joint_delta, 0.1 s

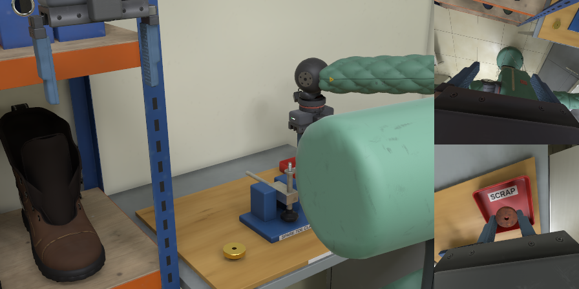R joints -52 124 50 90 -70 83 -153, 813 -500 981, 0 0 -100, -4 -100 0, 43. L joints 158 46 -103 115 147 -104 71, 414 162 1363, 0 0 -100, 0 -100 0, 110. Torso joints 508. Base. Camera -172 354 1515, 81 -47 -36, -52 -86 -4

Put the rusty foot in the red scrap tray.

R494500496502497491501490 B500500500
